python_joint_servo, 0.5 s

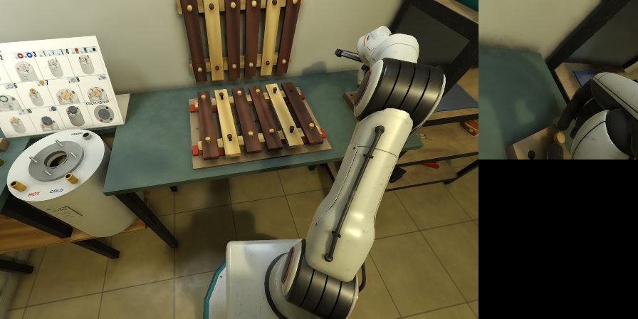R joints 25 40 70 -44 44 28, 749 -397 26, -5 -13 -99, 69 -72 6, 11, tips 24 44 155, 25 90 156, 9 61 105, -14 57 94, -30 56 84. Torso joints 367. Camera 15 153 604, 58 -2 -82, -3 -100 0
arm.servo_j([0.442, 0.698, 1.220, -0.763, 0.763, 0.481])
arm.gripper.move(0.011)
arm.move_thumb(0.024, 0.044, 0.155)
arm.move_index(0.025, 0.090, 0.156)
arm.move_middle(0.009, 0.061, 0.105)
arm.move_ring(-0.014, 0.057, 0.094)
arm.move_little(-0.030, 0.056, 0.084)
torso.move(0.367)

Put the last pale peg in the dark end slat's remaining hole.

arm.servo_j([0.442, 0.695, 1.226, -0.763, 0.759, 0.484])
arm.gripper.move(0.004)
arm.move_thumb(0.024, 0.049, 0.155)
arm.move_index(0.025, 0.085, 0.156)
arm.move_middle(0.008, 0.062, 0.105)
arm.move_ring(-0.015, 0.057, 0.094)
arm.move_little(-0.030, 0.056, 0.083)
